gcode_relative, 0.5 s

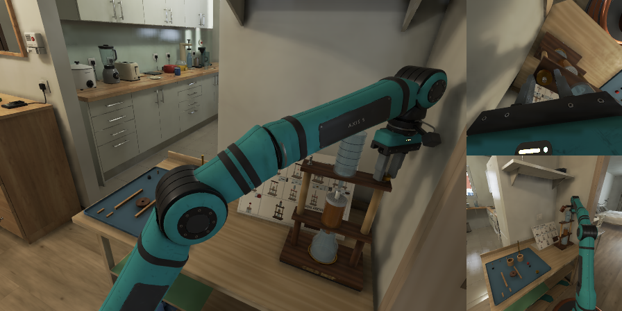R 349 -740 361, 0 0 -100, -35 94 0, 38. Base. Camera -217 -338 676, 90 -1 -44, 1 -100 4

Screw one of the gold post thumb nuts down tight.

G91 G1 X-0.1 Y0.5 Z0.4 A0.1 B0.1 C-6.7 S19.1
